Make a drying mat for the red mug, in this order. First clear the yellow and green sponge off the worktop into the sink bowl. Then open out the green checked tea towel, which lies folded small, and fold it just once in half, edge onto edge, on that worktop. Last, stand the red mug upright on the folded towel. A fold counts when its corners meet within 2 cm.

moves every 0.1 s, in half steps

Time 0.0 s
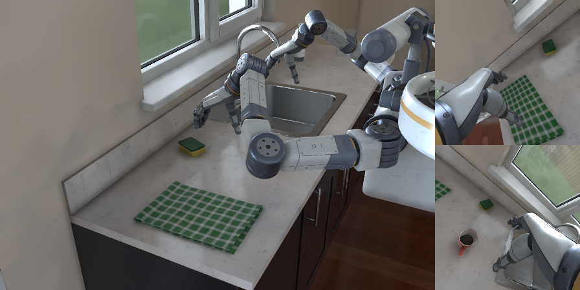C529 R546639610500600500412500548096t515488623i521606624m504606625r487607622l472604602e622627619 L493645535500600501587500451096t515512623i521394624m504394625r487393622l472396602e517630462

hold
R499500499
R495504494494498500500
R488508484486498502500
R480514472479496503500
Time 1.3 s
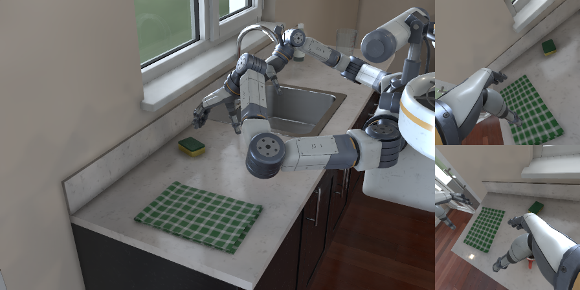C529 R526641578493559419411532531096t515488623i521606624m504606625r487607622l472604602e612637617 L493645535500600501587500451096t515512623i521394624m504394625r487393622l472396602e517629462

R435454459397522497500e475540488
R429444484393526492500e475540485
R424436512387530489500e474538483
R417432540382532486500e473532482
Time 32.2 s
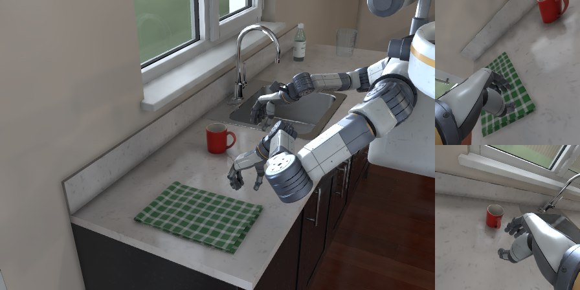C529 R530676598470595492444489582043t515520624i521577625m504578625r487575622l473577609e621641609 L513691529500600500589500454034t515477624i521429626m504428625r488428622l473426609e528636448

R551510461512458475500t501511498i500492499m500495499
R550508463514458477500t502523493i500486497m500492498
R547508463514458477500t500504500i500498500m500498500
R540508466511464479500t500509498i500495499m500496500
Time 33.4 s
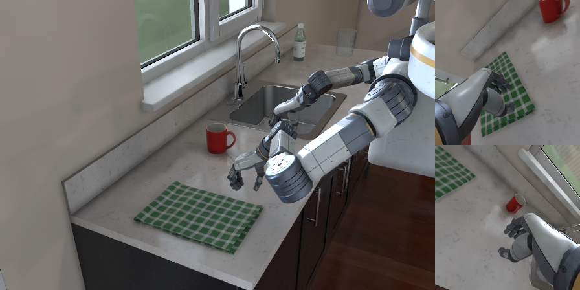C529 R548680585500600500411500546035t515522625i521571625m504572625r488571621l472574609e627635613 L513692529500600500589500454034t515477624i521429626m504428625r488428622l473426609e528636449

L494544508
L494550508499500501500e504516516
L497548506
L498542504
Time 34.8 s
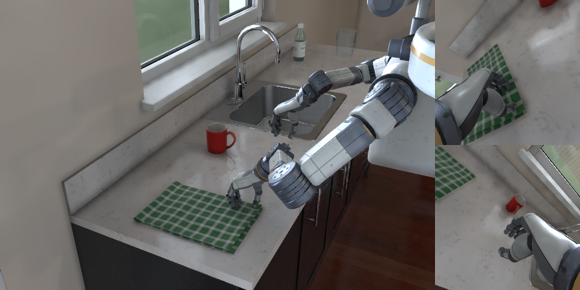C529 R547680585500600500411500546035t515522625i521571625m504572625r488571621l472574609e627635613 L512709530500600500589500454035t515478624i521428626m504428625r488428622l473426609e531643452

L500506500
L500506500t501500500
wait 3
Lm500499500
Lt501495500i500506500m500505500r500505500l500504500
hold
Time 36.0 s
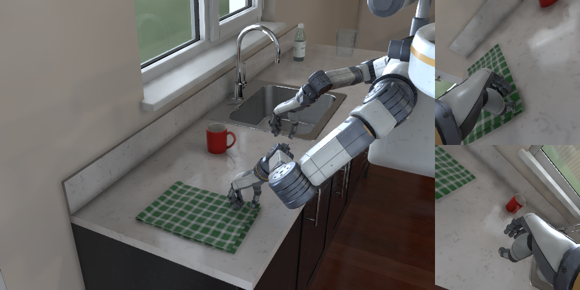C529 R547680585500600500411500546035t515522625i521571625m504572625r488571621l472574609e627635613 L512709531500600500589500454022t514474625i521437626m504437625r488437622l472433609e531643452

L501506499t500494500i500507499m500505500r500505500l500505500
Lt501494500i500508499m500505500r500505500l500505500
Lt501493499i500508499m500505500r500505500l500506500
Lt501492499m500505500r500506500l500506500
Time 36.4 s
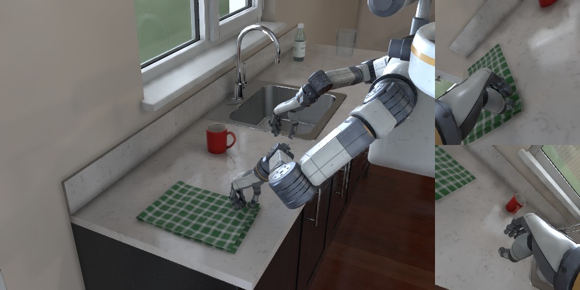C529 R548680585500600500411500546035t515522625i521571625m504572625r488571621l472574609e627635613 L512709531500600500589500454013t514471625i521444626m504443625r488443622l472440609e531643452

Lt501497499i500506500m500505500r500505500l500506500
Li500506500m500505500r500506500l500506500
Li500507499m500506500r500506500l500506500
Lm500506500r500506500l500506500
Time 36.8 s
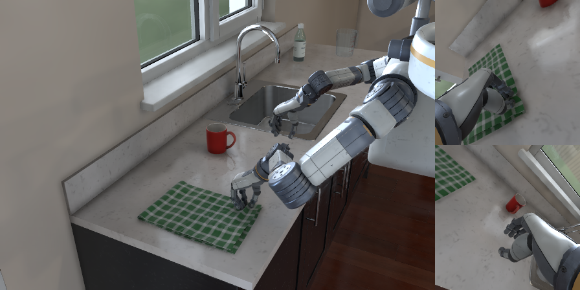C529 R547680585500600500411500546035t515522625i521571625m504572625r488571621l472574609e627636613 L512709531500600500589500454007t515470625i521449626m504448626r487449622l472447610e531643452

Li500502500m500506500
Lt501483495i499509496m500504497
Lt503468488i498517492m501507495
Lt505458480i497521489m501510493
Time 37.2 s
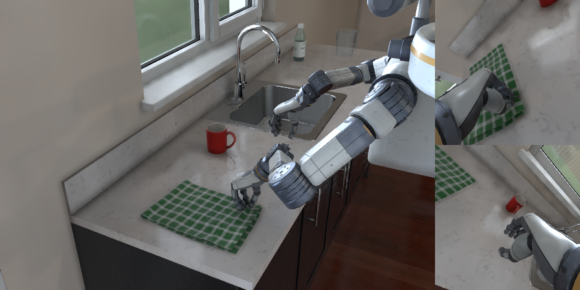C529 R547680585500600500411500546035t515522625i521571625m504572625r488571621l472574609e627635613 L512709531500600500589500454000t515467624i521453625m504451625r487453622l472451610e531643452

Lt505460481
Lt505462481
Lt505462480
Lt505461480m499511494
hold
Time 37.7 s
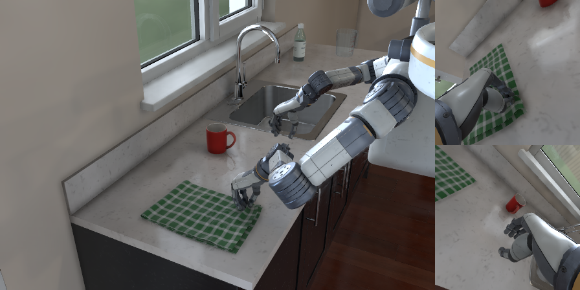C529 R547680585500600500411500546035t515522625i521571625m504572625r488571621l472574609e627635613 L512709531500600500589500454000t516466624i521452625m507452625r487453622l472451610e531643452

hold
L499492501500502500500
L494472503500504500500
L487448506500506500500
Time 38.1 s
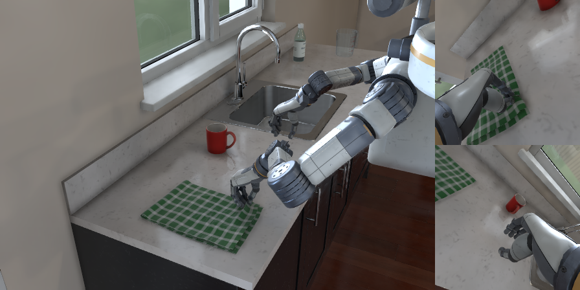C529 R547680585500600500411500546035t515522625i521571625m504572625r488571621l472574609e627636613 L511705531500600500588500453000t516465624i521451625m508452625r488453622l472451610e530642452

L483428511500508500500
L475414512501508499500
L471410513500510500500
L463408512503518506500e479452495
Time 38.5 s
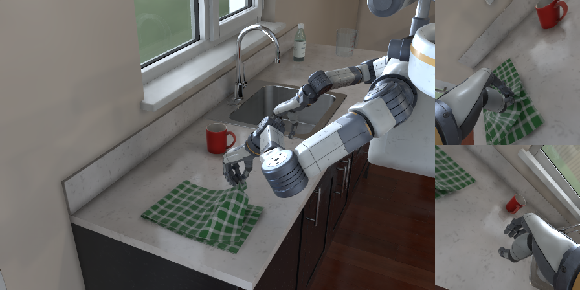C529 R547680585500600500411500546035t515522625i521571625m504572625r488571621l472574609e627635613 L505686534499600500584501446000t516465624i521451625m508452625r488453622l472451610e526634451

R500500497 L455410514505524512500e482450486
R494502487e486500499 L447412516506528516500
R486506475 L438414518506532516500
R476510459 L430424518505534517500
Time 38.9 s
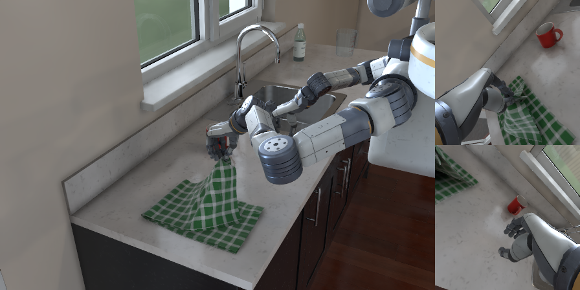C529 R545681582500600500411500546035t515522625i521571625m504572625r488571621l472574609e624636612 L493667537488599506569512429000t516465624i521451625m508452625r488453622l472451610e523624448

R467512443 L426436516503536519500
R458514430 L423448516502540517500
R454516420 L423458516499540517500
R453516416499500499500 L428468517499536517500
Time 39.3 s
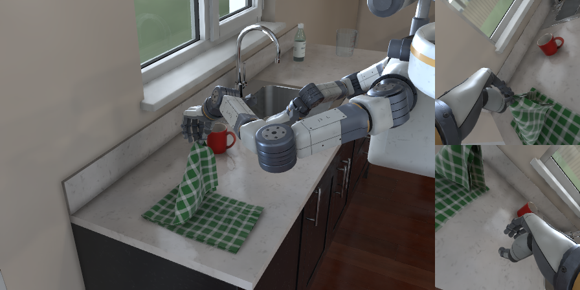C529 R536684566500600500411500546035t515522625i521571625m504572625r488571621l472574609e609645604 L476656541478597511544520413000t516465624i521451625m508452625r488453622l472451610e521618450

R451516417e425522444 L438476516501532516500
R452516414 L453480511499524511500
R453516416 L470488506498516507500
R454516417 L486494502500508506500
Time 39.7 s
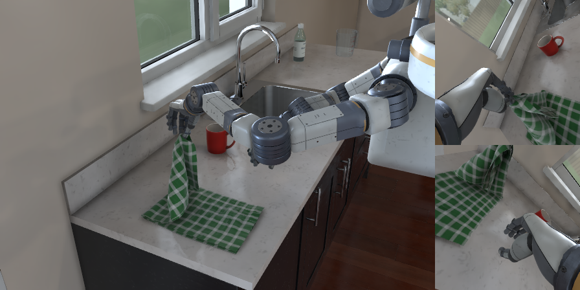C529 R526687547501600500411501546035t515522625i521571625m504572625r488571621l472574609e594649590 L467652544474595515528523407000t516465624i521451625m508452625r488453622l472451610e519616456

R454516417
R458514427
R465512440e464496449
R476508459499498501500
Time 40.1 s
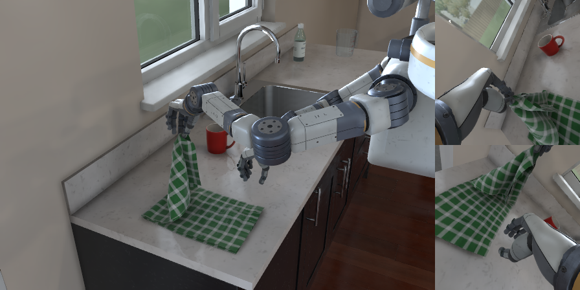C529 R517690532500600500411500546035t515522625i521571625m504572625r488571621l472574609e584650575 L466652543473595515528523407000t516465624i521451625m508452625r488453622l472451610e519617456

R484504474
R492502485
hold
hold
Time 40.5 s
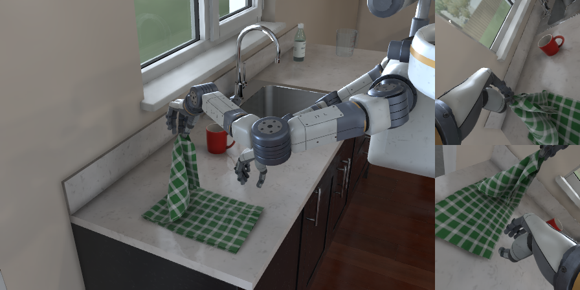C529 R516691530500600500411500545035t515522625i521571625m504572625r488571621l472574609e582650572 L466652543473595515528523407000t516465624i521451625m508452625r488453622l472451610e519617456

hold
hold
hold
hold
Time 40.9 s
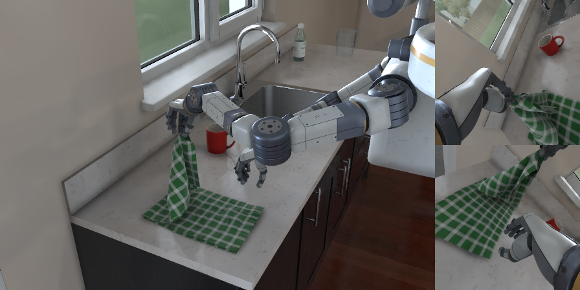C529 R516691530500600499411500545035t515522625i521571625m504572625r488571621l472574609e582650572 L466652543473595515528523407000t516465624i521451625m508452625r488453622l472451610e519617456

hold
hold
hold
hold
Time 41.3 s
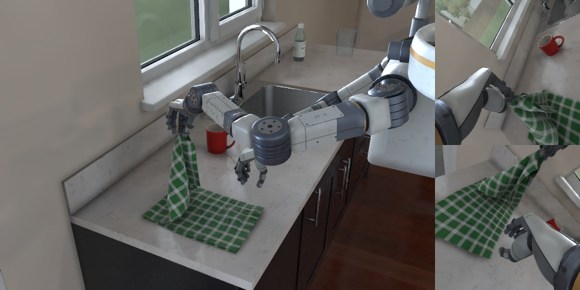C529 R516691530500600499411500545035t515522625i521571625m504572625r488571621l472574609e582650572 L466652543473595515528523407000t516465624i521451625m508452625r488453622l472451610e519617456

hold
hold
R506510495
R512520489
R519532482501498499500
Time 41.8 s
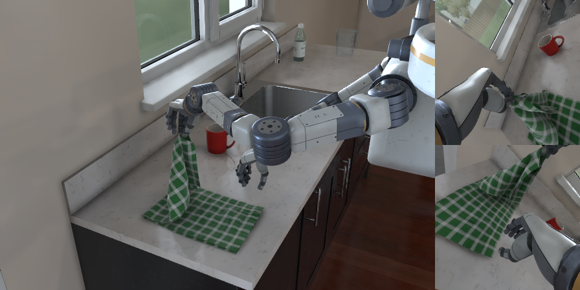C529 R517693529500600499411500545035t515522625i521571625m504572625r488571621l472574609e583651571 L466652544473595515528523407000t516465624i521451625m508452625r488453622l472451610e519617456

R524540478501496499500
R521542481
R515540487500498500500
R509538492
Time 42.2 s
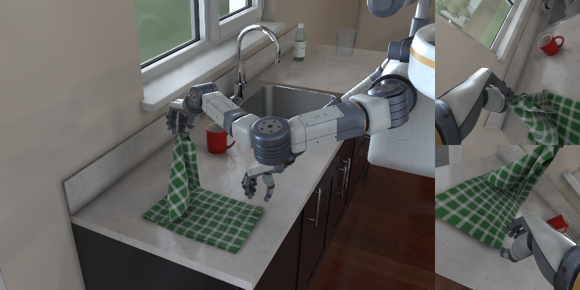C529 R521702525501600500410500543035t515522625i521571625m504572625r488571621l472574609e586655569 L466652544473595515528523407000t516465624i521451625m508452625r488453622l472451610e519617456

R504534496
R501530499
R500524500
R500512500
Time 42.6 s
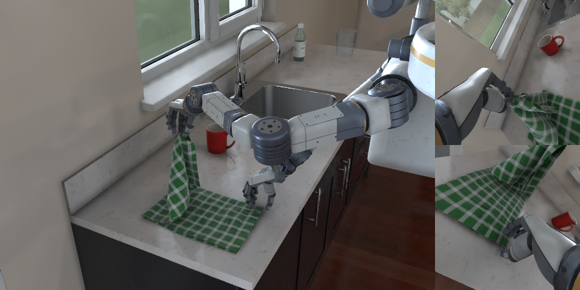C529 R522708524501600500410500543035t515522625i521571625m504572625r488571621l472574609e587656568 L466652544473595515528523407000t516465624i521451625m508452625r488453622l472451610e519617456

R500504500
hold
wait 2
R500502500
R500504500
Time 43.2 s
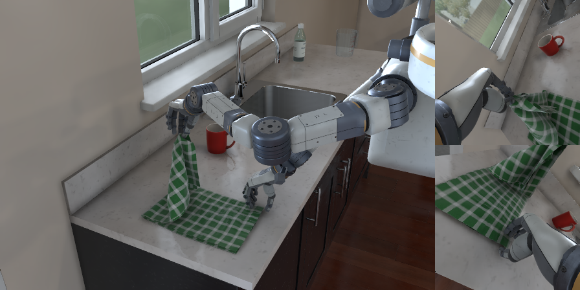C529 R522709524501600500410500543035t515522625i521571625m504572625r488571621l472574609e587657567 L466652544473595515528523407000t516465624i521451625m508452625r488453622l472451610e519617456

R501506499
R501506499
R500506500
R500504500t500506500i500496500m500495500r500495500l500495500
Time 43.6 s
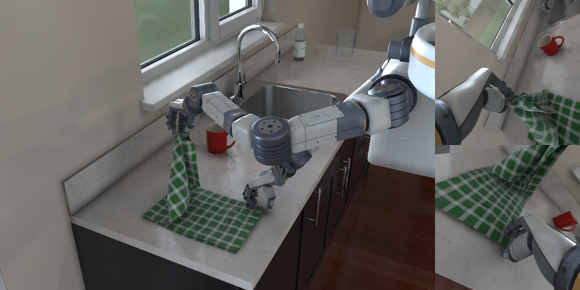C529 R522710524500600500410500543034t515522625i521571625m504571625r488571621l472574609e588657567 L467652544473595515528523407000t516465624i521451625m508452625r488453622l472451610e519617456

R500504500m500495500
Rt500506500i500496500m500495500r500495500l500495500
R501504499500500500500t500505500i500496500m500495500r500495500l500495500
Rt500505500i500496500m500495500r500495500l500495500
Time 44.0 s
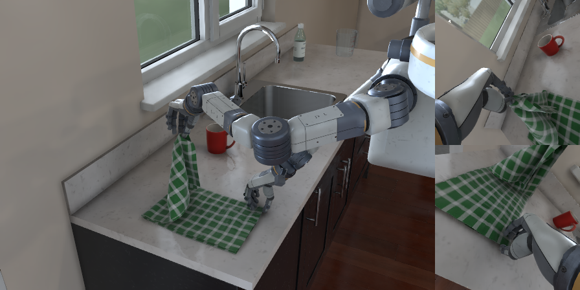C529 R521710524500600500410500543022t515529625i521567625m504565625r488565622l472568609e588657567 L467652544473595515528523407000t516465624i521451625m508452625r488453622l472451610e519617456

Rt500505500i500496500m500495500r500495500l500495500
Rt500505500i500496500m500495500r500495500l500494500
R501506501t500505500i500496500m500495500r500495500l500495500
Rt500505500i500496500m500495500r500495500l500494500
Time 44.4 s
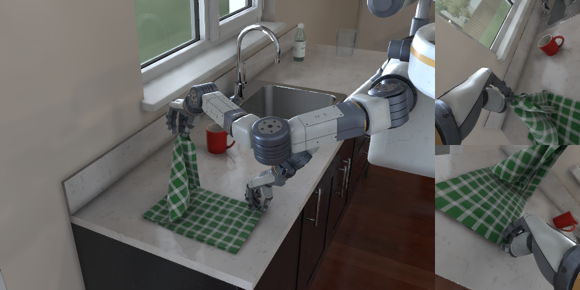C529 R521710524499600500410499543011t515534625i521562625m504559625r487558622l472560609e588657567 L467652544473595515528523407000t516465624i521451625m508452625r488453622l472451610e519617456

Rt500506499i500496500m500495500r500495500l500494500
R503506500t500507499i500495500m500495500r500495500l500494500
Rt500507499i500495500m500495500r500495500l500494500
Rt500502499i500494500m500495500r500495500l501494500
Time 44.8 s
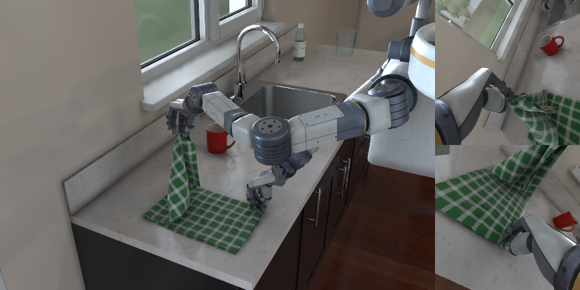C529 R521710524499600500410499543005t515536625i521559626m504554626r487553622l472553610e588657567 L467652544473595515528523407000t516465624i521451625m508452625r488453622l472451610e519617456

Ri500493500m500494500r500495500
R501506501i500492499m500494500r500496500
R503506500i500492498m500495499
Rt500505499i500496499m500498499
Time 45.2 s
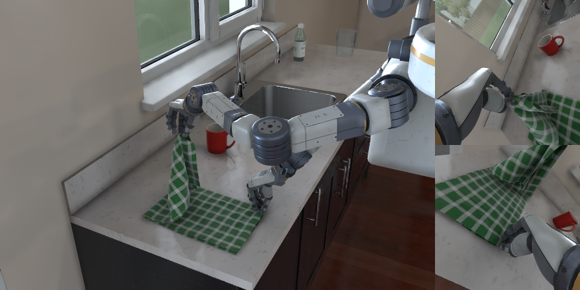C529 R521710524500600500410500543003t515533625i521553626m503549626r487548622l473549610e588657567 L467652544473595515528523407000t516465624i521451625m508452625r488453622l472451610e519617456

Rt502520493i499490496m501495497
Rt504534485i498483492m501492495
Rt506542478i498477489m502489494
Ri496480489
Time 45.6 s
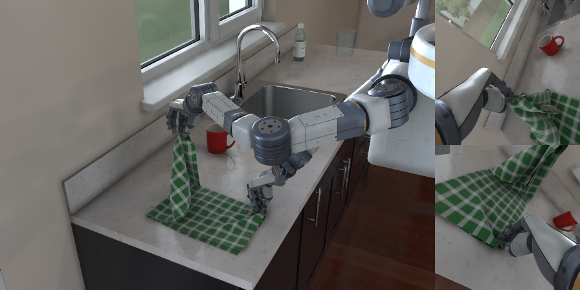C529 R522710524500600500410500543000t515537624i524550625m507550626r487547622l473549609e588657567 L467652544473595515528523407000t516465624i521451625m508452625r488453622l472451610e519617456

Rt505539479i493483491m500488493
Ri496480489
Rm496488493
hold
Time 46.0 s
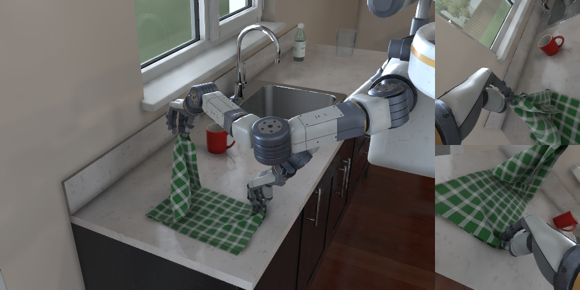C529 R522710524500600500410500543000t514538624i522552625m509551626r487547622l473549609e588657567 L467652543473595515528523407000t516465624i521451625m508452625r488453622l472451610e519617456

hold
hold
hold
hold
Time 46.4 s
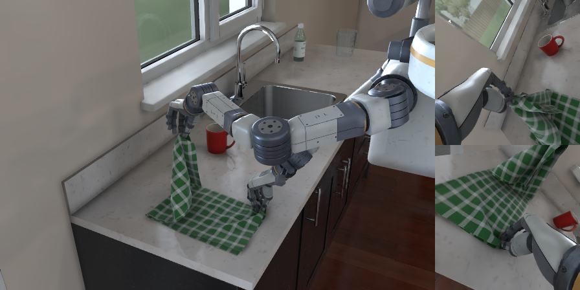C529 R522710524500600500410500543000t514538624i521552625m508551626r487547622l473549609e588657567 L467652543473595515528523407000t516465624i521451625m508452625r488453622l472451610e519617456

hold
hold
hold
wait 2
R503490506 L505500493499504501500
